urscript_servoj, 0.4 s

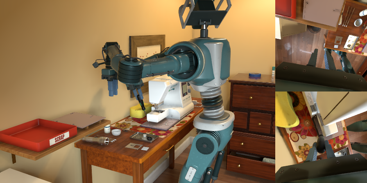R joints 88 23 -106 67 -82 92 -42, 507 -186 949, -28 -18 -94, -96 10 26, 25. L joints 81 77 -68 123 95 -102 46, 357 329 1098, 0 0 -100, -1 -100 0, 23. Torso joints 472. Base. Camera -393 1389 1382, 49 -85 -21, -87 -50 -2
servoj([1.5315, 0.4014, -1.8574, 1.1679, -1.4235, 1.6089, -0.7386]) # right
rq_move(196) # right
servoj([1.4217, 1.3377, -1.1943, 2.1429, 1.6656, -1.7828, 0.8022]) # left
rq_move(201) # left
set_torso([0.472])
set_base([0.000, 0.000, 0.0000])

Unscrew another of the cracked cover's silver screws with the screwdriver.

servoj([1.5056, 0.4033, -1.8161, 1.1582, -1.4560, 1.6245, -1.6421]) # right
rq_move(254) # right
servoj([1.4220, 1.3370, -1.1942, 2.1420, 1.6657, -1.7835, 0.8022]) # left
